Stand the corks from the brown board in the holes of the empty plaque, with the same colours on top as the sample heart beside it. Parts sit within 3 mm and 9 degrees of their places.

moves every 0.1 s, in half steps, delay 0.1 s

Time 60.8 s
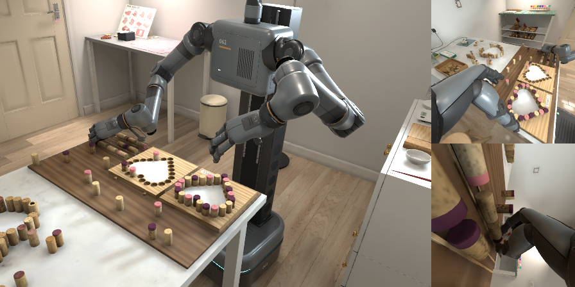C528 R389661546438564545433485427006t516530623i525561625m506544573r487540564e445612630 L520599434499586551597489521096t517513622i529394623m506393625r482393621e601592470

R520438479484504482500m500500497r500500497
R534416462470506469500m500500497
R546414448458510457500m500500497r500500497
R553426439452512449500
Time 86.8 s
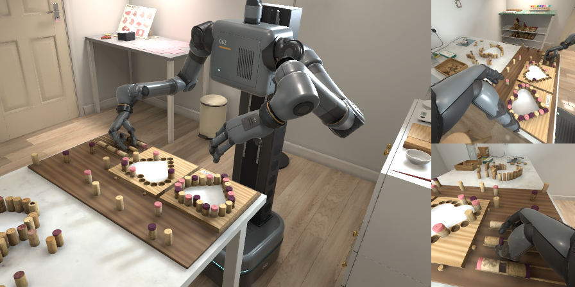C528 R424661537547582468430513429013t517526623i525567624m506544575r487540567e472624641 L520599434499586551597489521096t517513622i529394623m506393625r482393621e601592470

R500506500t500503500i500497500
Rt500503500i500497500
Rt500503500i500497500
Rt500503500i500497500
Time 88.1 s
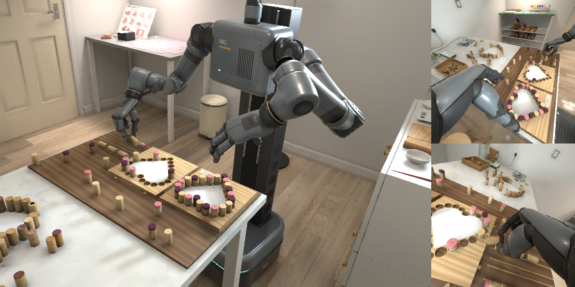C528 R431639520505599491436496423005t516531623i525563625m506544569r487540561e456623623 L520599434499586550597489521096t517513622i529394623m506393625r482393621e601592470

R547484410531486569500
R550498411531484569500t503509498m500500497r500501497
R550504411531484569500
R548508414528484567500
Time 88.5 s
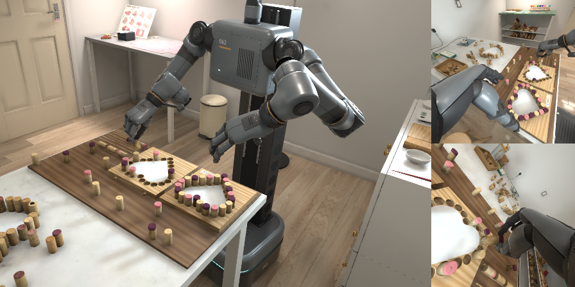C528 R440636501454588511451485414005t516531623i525562624m506544566r487541558e449620596 L520599434499586550597489521096t517513622i529394623m506393625r482393621e601592470

R543516424525486559500i499491497m500501498r500501499
R535526439520488546500
R520526465511494527500 L498498502
R506524487505496511500
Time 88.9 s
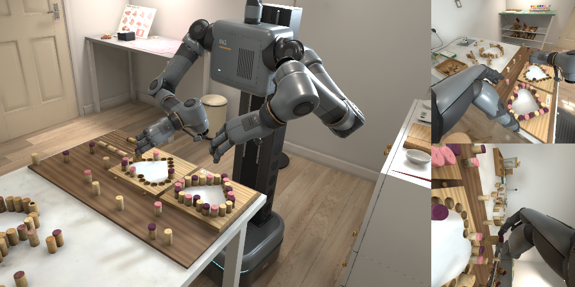C528 R447638486422560519465484408006t517531623i525562624m506545564r487542557e452616578 L520599434499586551597489521096t517513622i529394623m506393625r482393621e601592470

R502516498
R498504500500500500500
R500500500
L502500500
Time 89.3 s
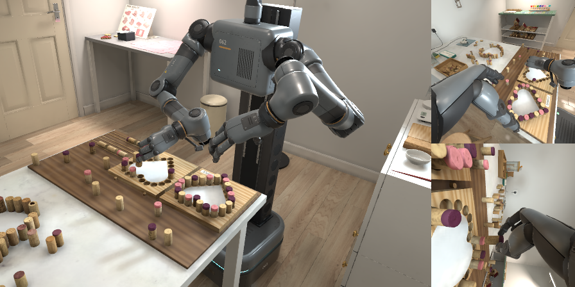C528 R447641485420557519466484407006t517531623i525562624m506545564r487542557e453616578 L519599434499586550597489521096t517513622i529394623m506393625r482393621e601592470

L502500500
hold
R500500502498500496500
R498502502493500493500
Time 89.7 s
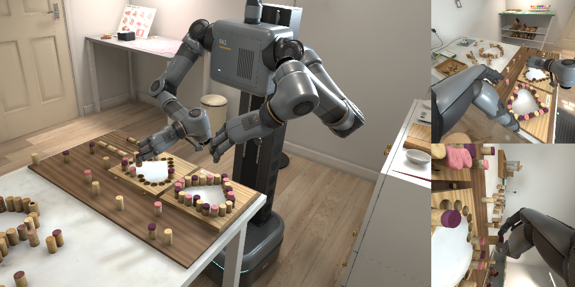C528 R447641485420557519466484407006t517531623i525562624m506545564r487542557e453617578 L520599434499586551597489521096t517513622i529394623m506393625r482393621e601592470

R498504504489500489500
R498508504489500489500
R498522502491500491500
R498542500
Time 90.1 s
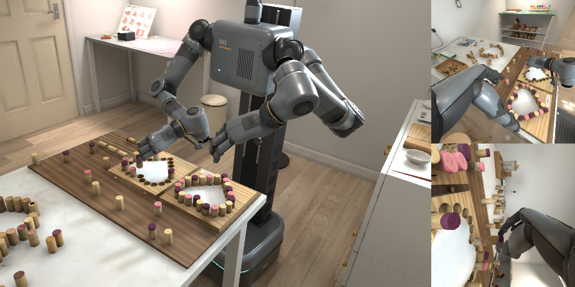C528 R447642486425564515465480409006t517531623i525562624m506545564r487542557e453618582 L520599434499586551597489521096t517513622i529394623m506393625r482393621e601592470

R500544500
R502530500
R500520502 L500500500
R500516502e496498500
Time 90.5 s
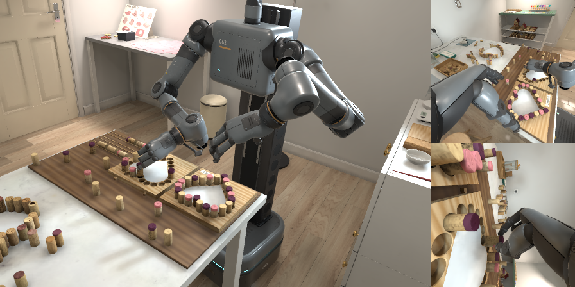C528 R447650486425565514465479409006t517531623i525562624m506545564r487542557e454619583 L520599434499586551597489521096t517513622i529394623m506393625r482393621e601592470

R500514500
R500516500
R500514500
hold
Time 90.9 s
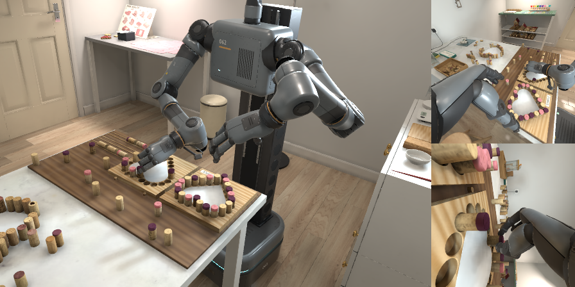C528 R447654486425565514465479409006t517531623i525562624m506545564r487542557e454619582 L520599434499586551597489521096t517513622i529394623m506393625r482393621e601592470

hold
Rt502507498i499493498r500501500
R500498500t501502499i500498499r500501500
Rt500499500i500501500r500499500
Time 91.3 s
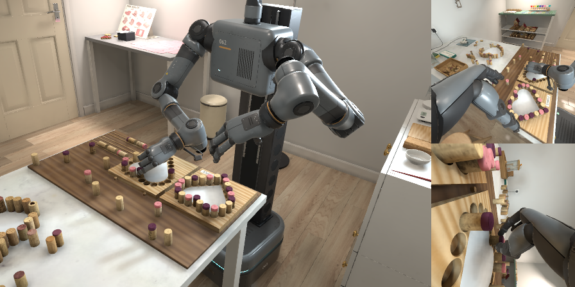C528 R447654486425565514465479409007t517531623i525563624m506545564r486543556e454619582 L520599434499586551597489521096t517513622i529394623m506393625r482393621e601592470

Rt500499500i500501500r500499500
R500496502t500498500i500502500
R500494500t500498500i500502500
R500482500t500495500i500505500m500500502r500500502
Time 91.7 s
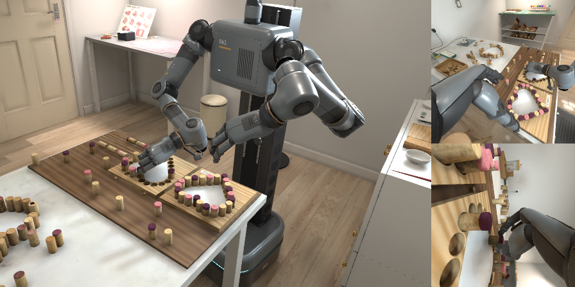C528 R447653486425565514465479409010t516528623i525565624m506545564r487542557e454619582 L520599434499586551597489521096t517513622i529394623m506393625r482393621e601592470

R498470504t500496500i500503500m500499505r500499505
R496462519500504500500t500495500i500504500m500500506r500499505
R493462539500508500500m500500506r500499506
R489476574502514500500m500500506r500499505
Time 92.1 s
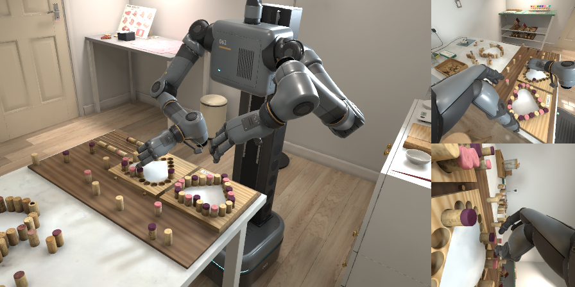C528 R446646490426565516462479410017t516523623i526569625m506544570r487541562e452619585 L520599434499586551597489521096t517513622i529394623m506393625r482393621e601592470

R484492603504520500500r500500504e488508564
R480500619506524499500i500501500m500499503r500500503e489508574
R479500625506526499500e492506582
R479506627506526499500m500500501e515518593
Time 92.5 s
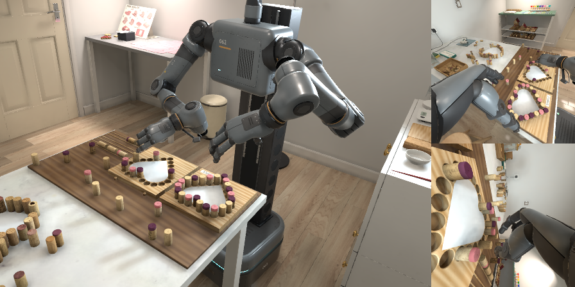C528 R443645515430566529448482416018t516523623i526570625m506544574r487540567e450621601 L520599434499586551597489521096t517513622i529394623m506393625r482393621e601592470

R481512623506526501500e549530603
R483532609506524501500e573534600
R487548590504520502500e575526586
R491548556502512502500e549514555
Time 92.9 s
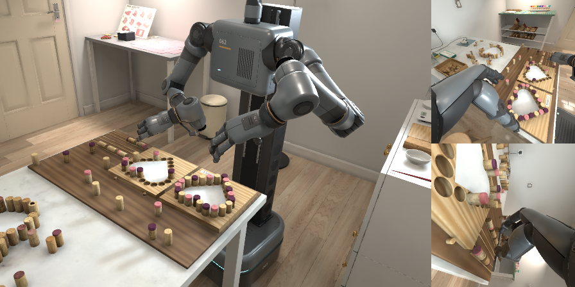C528 R439651539437565543435485426018t516522623i526571625m506544575r487540567e463627622 L520599434499586551597489521096t517513622i529394623m506393625r482393621e601592470

R495536523
R497520506502502500500
hold
hold
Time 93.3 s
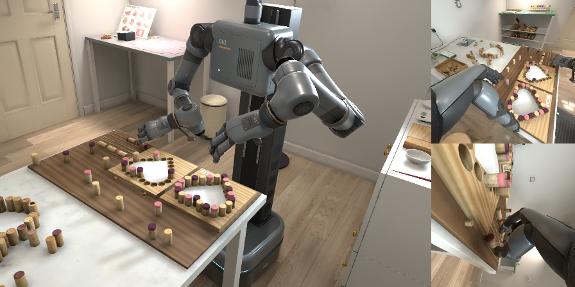C528 R439656542438564545433486427018t516522623i526571625m506544575r487540567e465627625 L519599434499586551597489521096t517513622i529394623m506393625r482393621e601592470

hold
hold
R504506500
R506514497t501502500i500499500
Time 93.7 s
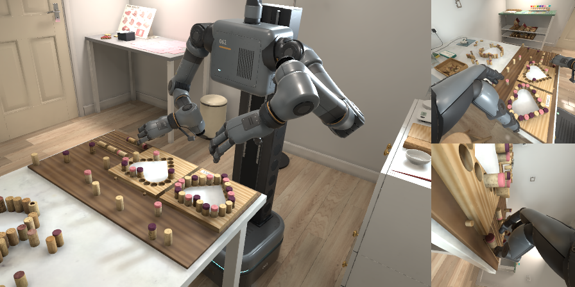C528 R439656542438564545433486427018t516522623i526571625m506544575r487540567e466627625 L520599434499586551597489521096t517513622i529394623m506393625r482393621e601592470

R504518498500500502500t501504500i500496500
R500518500
R500514500t500503500i500496500
R500512500t500503500i500496500
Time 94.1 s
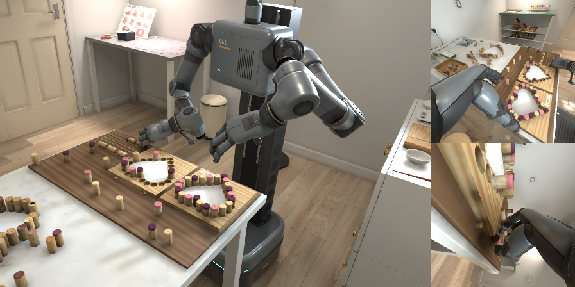C528 R439660542437563545433485427013t517526623i525567625m506544575r487540567e466628625 L520599434499586551597489521096t517513622i529394623m506393625r482393621e601592470

Ri500496500
Rt500503500i500496500
Ri500496500
Rt500503500i500496500
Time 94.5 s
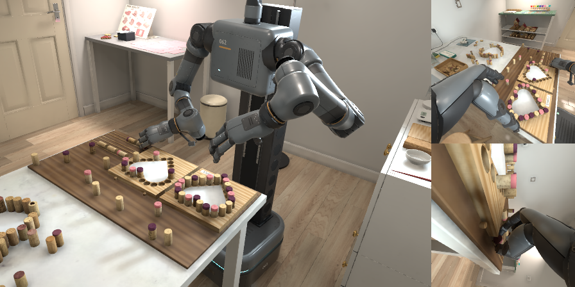C528 R439661542437564545433485427008t517528623i525563625m506544575r487540567e466628625 L520599434499586551597489521096t517513622i529394623m506393625r482393621e601592470

R500498500t500501500i500498500
R502486498498500498500t500505499i499495498m500500498r500500498
R505466493493502493500t501506498i500494497m500500497r500500497
R515438478482504482500t501509498i500492497
